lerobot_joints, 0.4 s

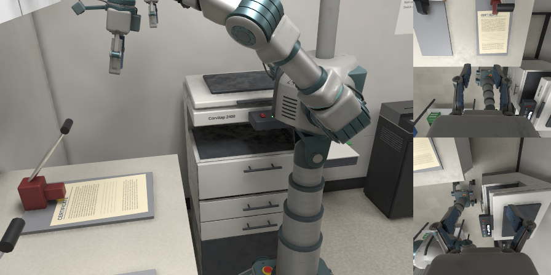R joints -34 146 49 53 128 -113 11, 502 -376 473, 0 0 -100, 0 -100 0, 96. L joints 141 11 -124 54 -47 94 -145, 573 120 453, 22 2 -98, 3 -100 -1, 46. Torso joints 394. Base. Camera 418 971 662, -6 -89 -45, -100 9 -3
{"right_j1.pos": -33.6, "right_j2.pos": 146.2, "right_j3.pos": 49.2, "right_j4.pos": 53.2, "right_j5.pos": 127.6, "right_j6.pos": -112.6, "right_j7.pos": 10.7, "right_grip.pos": 100, "left_j1.pos": 140.8, "left_j2.pos": 10.9, "left_j3.pos": -124.2, "left_j4.pos": 54.4, "left_j5.pos": -47.4, "left_j6.pos": 93.5, "left_j7.pos": -145.1, "left_grip.pos": 48, "t1.pos": 394.5, "forward.pos": 0.0, "left.pos": 0.0, "turn_left.pos": 0.0}

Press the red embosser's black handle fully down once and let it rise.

{"right_j1.pos": -33.6, "right_j2.pos": 146.3, "right_j3.pos": 49.2, "right_j4.pos": 53.0, "right_j5.pos": 127.6, "right_j6.pos": -112.7, "right_j7.pos": 10.6, "right_grip.pos": 100, "left_j1.pos": 133.8, "left_j2.pos": 7.8, "left_j3.pos": -122.9, "left_j4.pos": 56.8, "left_j5.pos": -58.8, "left_j6.pos": 77.2, "left_j7.pos": -137.4, "left_grip.pos": 27, "t1.pos": 393.5, "forward.pos": 0.0, "left.pos": 0.2, "turn_left.pos": 0.0}
